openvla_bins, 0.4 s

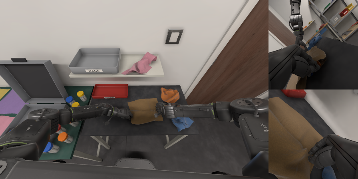R 179 163 750, 1 65 76, -15 -75 64, 0, tips 14 37 102, 18 47 105, 3 45 104, -10 42 102, -24 44 92. L -31 209 718, 47 56 68, -88 29 38, 0, tips 11 -40 103, 19 -38 104, 4 -42 106, -10 -37 101, -23 -39 92. Base. Camera 708, 0 -63 -78

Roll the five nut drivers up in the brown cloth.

128 128 128 128 128 128 0 128 128 128 128 128 128 128 128 128 128 128 128 128 128 128 131 128 129 128 140 146 0 127 134 132 128 125 130 128 127 129 128 128 128 128 128 128 128 128 128
